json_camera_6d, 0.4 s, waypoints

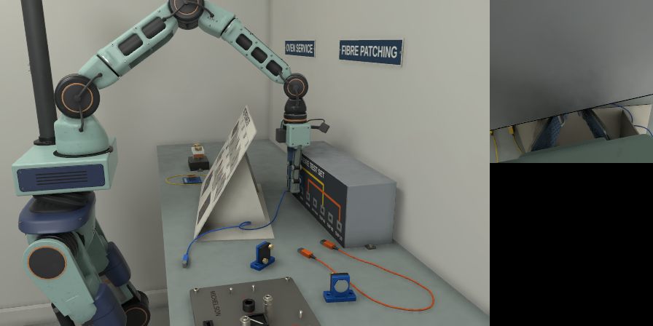R 139 62 1268, 1 96 27, 21 26 -94, 12. Base. Camera 460, -1 -96 -27
{"arm": {"position": [0.139, 0.062, 1.268], "rotation": [0.977, -0.064, 0.203, 0.213, 0.263, -0.941], "gripper": 0.012}, "base": [0.000, 0.000, 0.000]}

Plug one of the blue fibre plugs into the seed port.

{"arm": {"position": [0.157, 0.061, 1.271], "rotation": [0.977, -0.073, 0.199, 0.212, 0.261, -0.942], "gripper": 0.000}, "base": [0.000, 0.000, 0.000]}
